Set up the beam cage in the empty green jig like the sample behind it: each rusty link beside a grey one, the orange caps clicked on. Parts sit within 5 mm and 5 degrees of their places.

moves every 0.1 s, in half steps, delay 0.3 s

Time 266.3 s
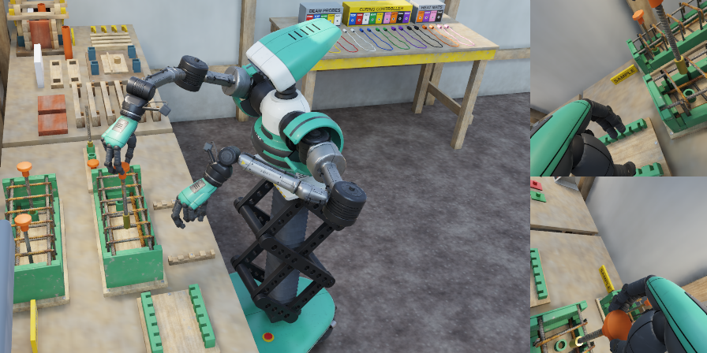C533 R421722599501600500448500415031t505523623i527566625m509574625r490543556l480538554e456693699 L470747577500600500588500548041t515481625i524426625m506426626r491460565l479461560e572719568

R501554502
R503554501
R503552501
R501542502
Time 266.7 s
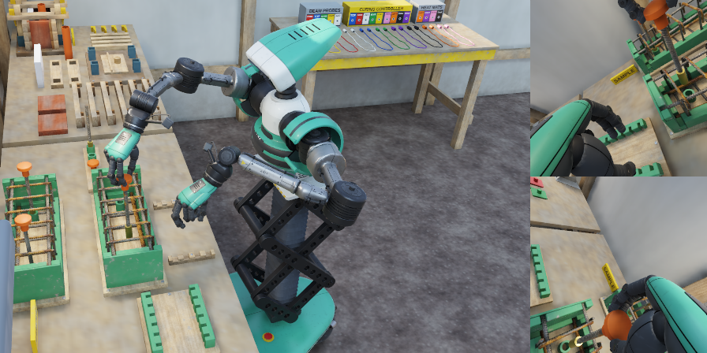C533 R422733598501600499448499415031t505523623i527566625m509574625r490543556l480538554e452696702 L470747577500600500588500548041t515481625i524426625m506426626r491460565l479461560e572719568

R503528501e494506506
R503512501e497500505
Re503498501
hold
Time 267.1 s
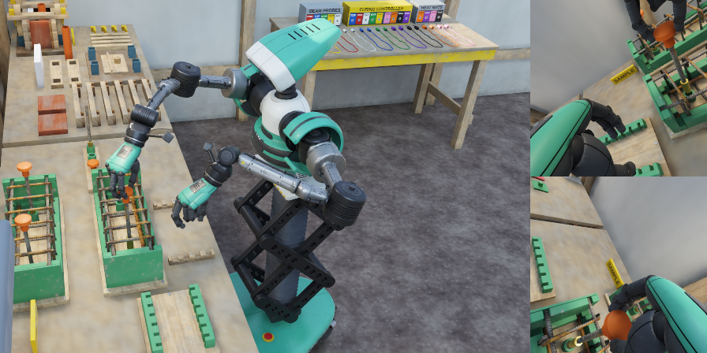C533 R422743598501600499448499415031t505523623i527566625m509574625r490543556l480538554e450700704 L470747577500600500588500548041t515481625i524426625m506426626r491460565l479461560e572719568

hold
hold
hold
hold
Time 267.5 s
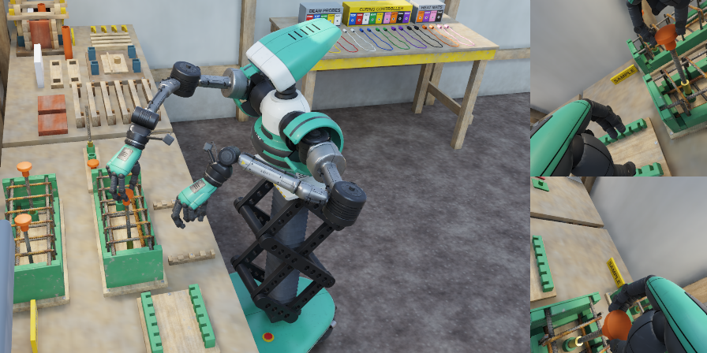C533 R422744599501600499448499415031t505523623i527566625m509574625r490543556l480538554e450700704 L470747577500600500588500548041t515481625i524426625m506426626r491460565l479461560e572719568

hold
hold
hold
R501500502
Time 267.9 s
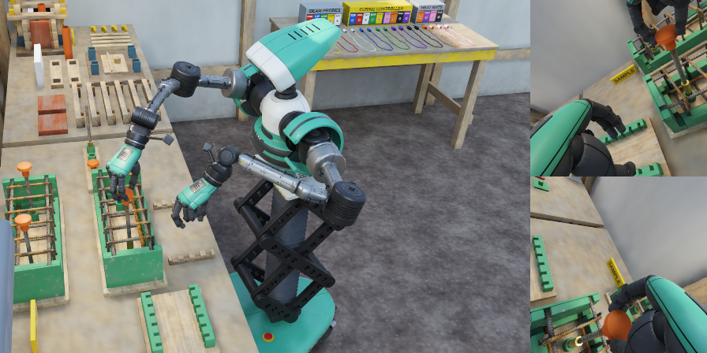C533 R422744599501600499448500415031t505523623i527566625m509574625r490543556l480538554e450700704 L470747577500600500588500548041t515481625i524426625m506426626r491460565l479461560e572719568

R500504500
R498506501
R500508500
R500508500
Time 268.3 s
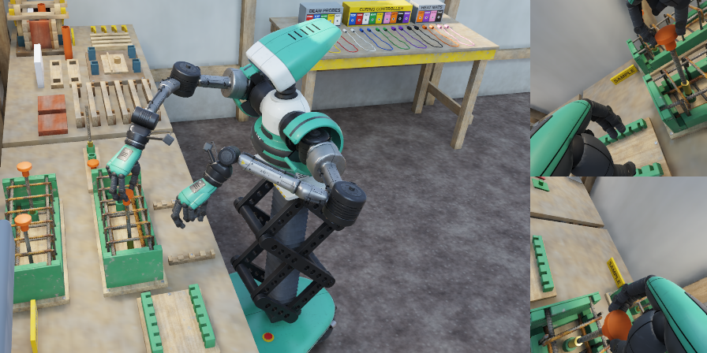C533 R422745599501600499448500415031t505523623i527566625m509574625r490543556l480538554e449701704 L470747577500600500588500548041t515481625i524426625m506426626r491460565l479461560e572719568

R500508500
R501508502
R503510501
R503510501
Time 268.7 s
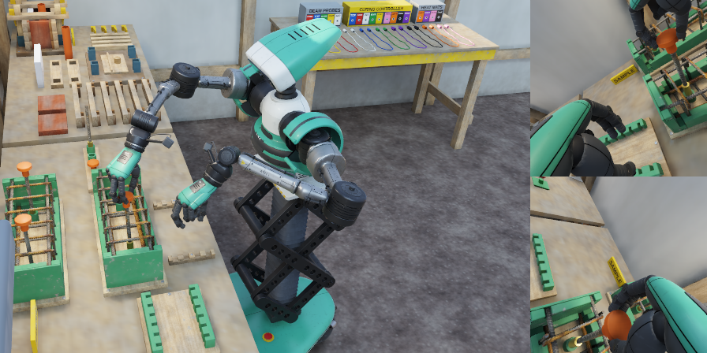C533 R422747598501600499448500415031t505523623i527566625m509574625r490543556l480538554e449701704 L470747577500600500588500548041t515481625i524426625m506426626r491460565l479461560e572719568

R500510500
R500508500
R501508502
R503510501
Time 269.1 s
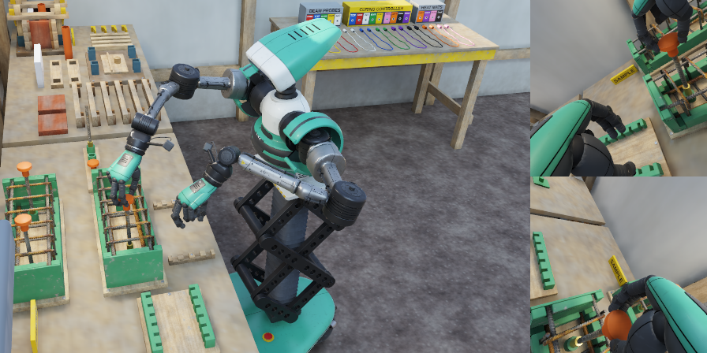C533 R422749598501600499448499415031t505523623i527566625m509574625r490543556l480538554e449703704 L470747577500600500588500548041t515481625i524426625m506426626r491460565l479461560e572719568

R501510502
R500508500
R500508500
R501510502
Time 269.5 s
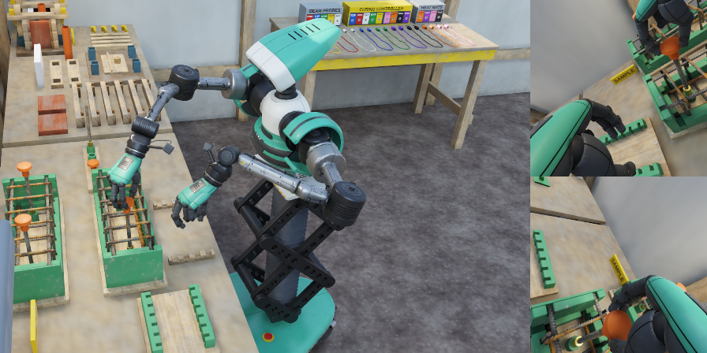C533 R422752598501600499448500415031t505523623i527566625m509574625r490543556l480538554e448704704 L470747577500600500588500548041t515481625i524426625m506426626r491460565l479461560e572719568

R501510502
R501508502
R502508499
R502508499e501498497
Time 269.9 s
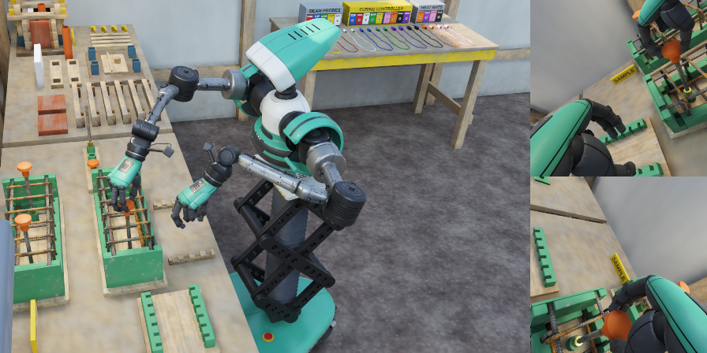C533 R422754599501600499448500415031t505523623i527566625m509574625r490543556l480538554e448705704 L470747577500600500588500548041t515481625i524426625m506426626r491460565l479461560e572719568

R502508499e501498497
R501498502e498504501
hold
hold
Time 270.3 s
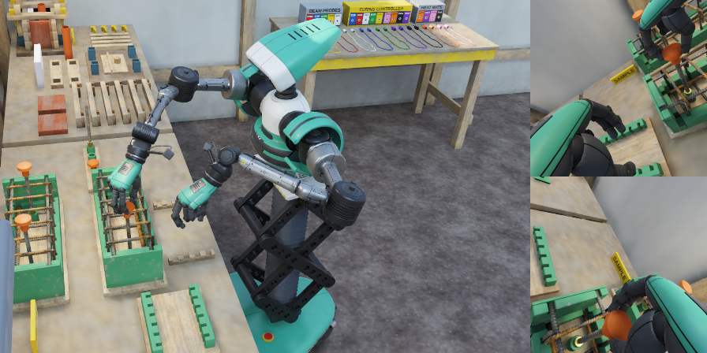C533 R422756598501600499448499415031t505523623i527566625m509574625r490543556l480538554e448705704 L470747577500600500588500548041t515481625i524426625m506426626r491460565l479461560e572719568

hold
hold
hold
Rt509531490i496485495m498483494l499500500
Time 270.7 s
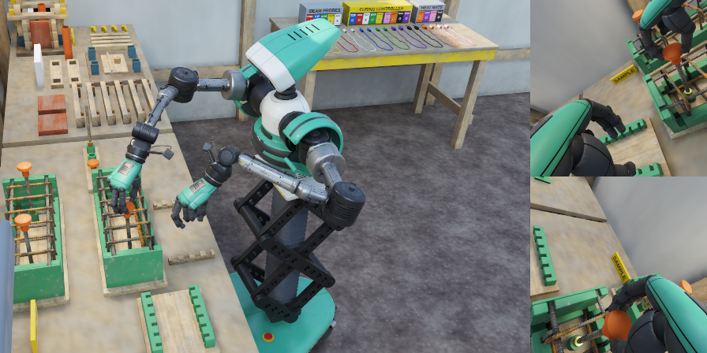C533 R422756598501600499448500415031t505523623i527566625m509574625r490543556l480538554e448706704 L470747577500600500588500548041t515481625i524426625m506426626r491460565l479461560e572719568

Rt501503500i500499500m500498500l500500501
Rt500499500i500501500m500501500l501500500
Rt500499500i500502500m500501500l501500500
Rt501499500i500502500m500501500
Rt501499500i500502500m500502500
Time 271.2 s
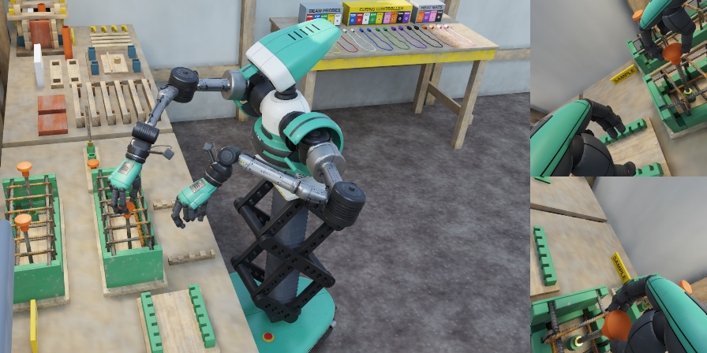C533 R422756599501600499448499415033t505522623i527566625m509574625r490543556l479538554e448706704 L470747577500600500588500548041t515481625i524426625m506426626r491460565l479461560e572719568

Rt504493500i499509500m500507500r500499502l500500501
Rt507489501i498513500m499512500r500498506l500501503
Rt507486501i497516500m498515500r500499504l500500503
Rt506489501i498514500m498513500r500498506
Rm499506500r500499505l500500501
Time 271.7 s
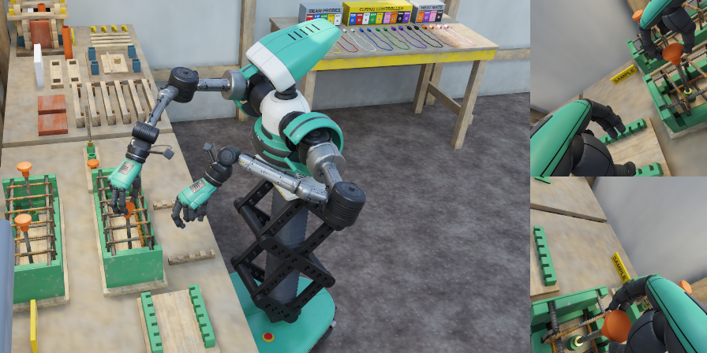C533 R422756599501600499448499415042t506518623i527571625m509578626r490543556l479538555e448706704 L470747577500600500588500548041t515481625i524426625m506426626r491460565l479461560e572719568

Rm499500499r500498503l500501501
Rm499497500r500500502
Rt501500500i499500500m500497500l500501501
Rm500498500l500500501
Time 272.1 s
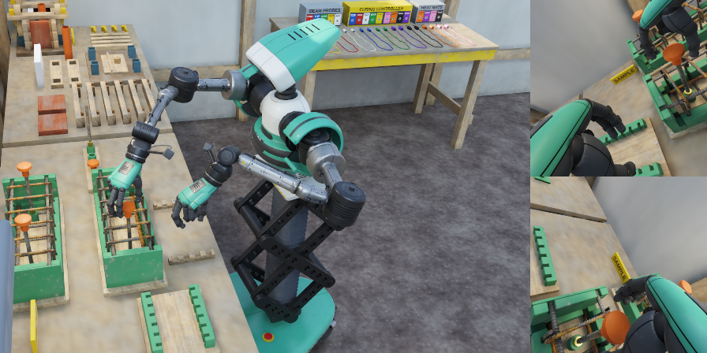C533 R422756599501600499448499415074t514503624i524590625m507594626r490540564l479538558e448706704 L470747577500600500588500548041t515481625i524426625m506426626r491460565l479461560e572719568

hold
R500488500
R500464500
R497448509498502501500
R492446528500504500500
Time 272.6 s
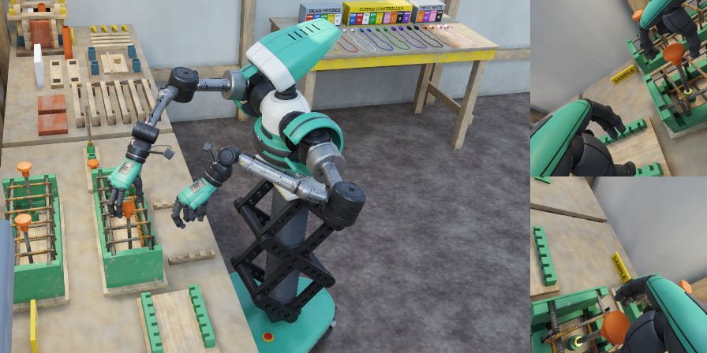C533 R422755599501600499448500415072t515503624i523590625m506591625r490540566l478539559e448706704 L470747577500600500588500548041t515481625i524426625m506426626r491460565l479461560e572719568

R484460554500508500500
R475480582500512500500e476472580
R467498602500514500500
R462508608502514499500
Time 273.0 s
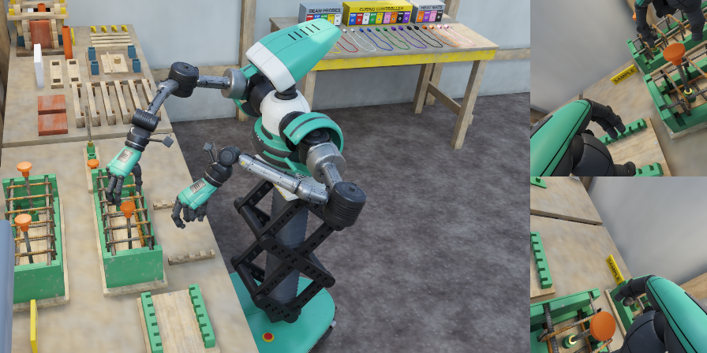C533 R421746602501600498446499416072t515503624i523590625m506591625r490540566l478539559e447702707 L470747577500600500588500548041t515481625i524426625m506426626r491460565l479461560e572719568

R460518606502514499500
R456522603502514499500e489500588
R453526600501516497500
R453528600502516499500
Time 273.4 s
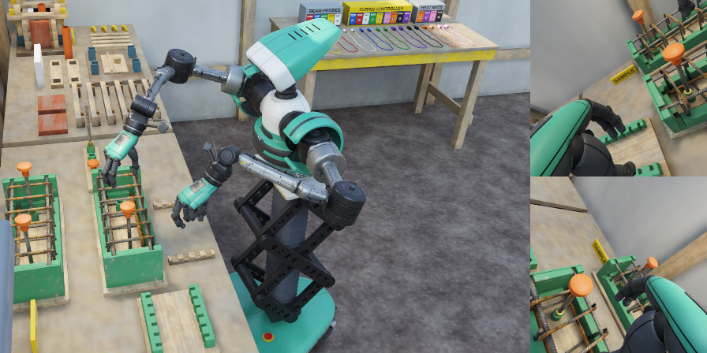C533 R414746623500600498438499422072t515503624i523590625m506591625r490540566l478539559e442698725 L470747577500600500588500548041t515481625i524426625m506426626r491460565l479461560e572719568

R453530600502516499500
R453530600502514499500e506514576
R455528599500514500500e510514573
R455526599500514500500e515512571
